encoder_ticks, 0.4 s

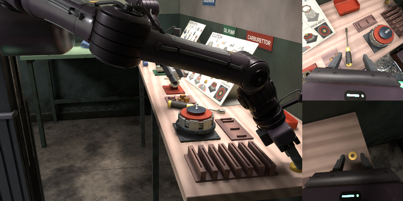R joints 66 45 -82 60 -39 -21 -77, 715 -371 5, 56 -10 -82, -17 -98 0, 48. L joints 98 43 -112 118 -44 -23 -59, 507 61 104, 44 -31 -84, -58 -81 0, 66. Torso joints 786. Base. Camera 284 -906 388, 12 93 -36, 99 -13 -1
2803,2561,1110,2732,1609,1814,1175,48,3158,2538,769,3387,1544,1791,1376,66,786,0,0,2048

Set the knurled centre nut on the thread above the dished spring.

2795,2518,1101,2659,1634,1835,1151,8,3158,2539,769,3388,1544,1791,1376,66,786,0,0,2048
